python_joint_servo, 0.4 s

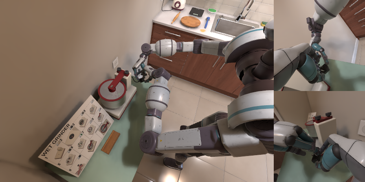R joints 39 52 -40 82 114 -69 -28, 582 -274 119, -49 50 -72, 72 70 0, 17, tips 21 34 153, 22 89 155, 9 55 78. L joints 52 12 -77 107 1 -70 37, 551 -252 156, 36 1 -93, -67 70 -25, 32, tips 21 -22 153, 22 -94 155, 9 -54 93. Torso joints 552. Base. Camera 384 512 1030, 16 -56 -81, -94 -34 4
right.servo_j([0.688, 0.900, -0.703, 1.425, 1.983, -1.200, -0.483])
right.gripper.move(0.017)
right.move_thumb(0.021, 0.034, 0.153)
right.move_index(0.022, 0.089, 0.155)
right.move_middle(0.009, 0.055, 0.078)
left.servo_j([0.912, 0.205, -1.335, 1.876, 0.021, -1.227, 0.650])
left.gripper.move(0.032)
left.move_thumb(0.021, -0.022, 0.153)
left.move_index(0.022, -0.094, 0.155)
left.move_middle(0.009, -0.054, 0.093)
torso.move(0.552)
base.move(0.000, 0.000, 0.000)

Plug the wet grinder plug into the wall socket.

right.servo_j([0.687, 0.900, -0.704, 1.426, 1.982, -1.199, -0.482])
right.gripper.move(0.002)
right.move_thumb(0.023, 0.052, 0.148)
right.move_index(0.025, 0.071, 0.151)
right.move_middle(0.009, 0.055, 0.079)
left.servo_j([0.891, 0.207, -1.335, 1.868, -0.026, -1.199, 0.676])
left.move_index(0.022, -0.094, 0.154)
